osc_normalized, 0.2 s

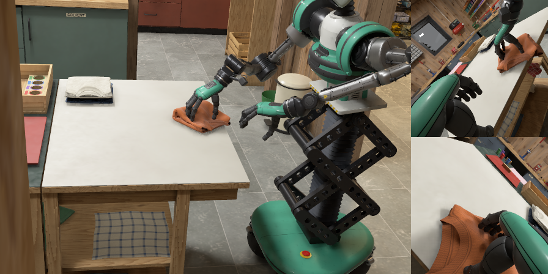R 525 -8 22, 7 2 -100, 97 23 7, 77, tips 15 3 125, 21 94 126, 4 95 125, -12 93 121, -27 90 109. L 419 260 101, 31 -17 -93, -72 60 -35, 62, tips 15 -8 124, 21 -85 126, 4 -86 125, -13 -86 122, -28 -88 109. Base. Camera 978 1721 855, -23 -86 -46, -97 22 9

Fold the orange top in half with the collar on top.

[0.000, 0.000, 0.000, 0.000, 0.000, 0.000, -0.43, -0.004, -0.009, -0.001, 0.000, 0.000, 0.000, -0.001, -0.009, 0.007, 0.001, -0.017, 0.000, 0.005, -0.012, 0.008, 0.000, 0.000, 0.000, 0.000, 0.000, 0.000, -0.30, 0.000, 0.000, 0.000, 0.000, 0.000, 0.000, 0.000, 0.000, 0.000, 0.000, 0.000, 0.000, 0.000, 0.000, 0.000, 0.000, 0.000, 0.000]
